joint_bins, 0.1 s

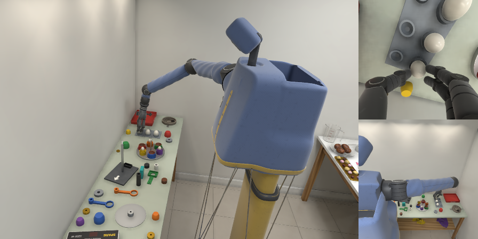R joints 66 70 -102 67 -45 14 -17, 680 -788 834, 16 16 -97, -31 94 11, 30, tips 0 -27 176, 15 26 178, -15 25 177. Torso joints 923. Base. Camera 406 1218 1979, -3 -89 -46, -100 -1 8

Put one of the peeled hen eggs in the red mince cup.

130 129 129 130 126 127 128 24 128 128 128 128 128 128 128 128 128 128 128 128 128
